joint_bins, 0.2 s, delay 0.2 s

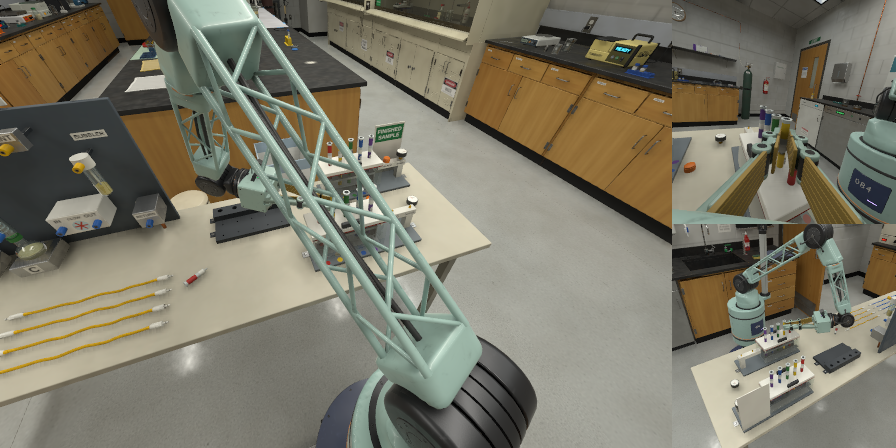R joints -13 50 106 -37 101 -14, 553 -87 200, -64 -76 -13, -76 65 0, 13. Torso joints 11. Base. Camera 50 170 682, 61 -35 -71, -50 -87 0

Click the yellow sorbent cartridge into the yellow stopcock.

128 129 128 128 128 128 0 128 128 128 128
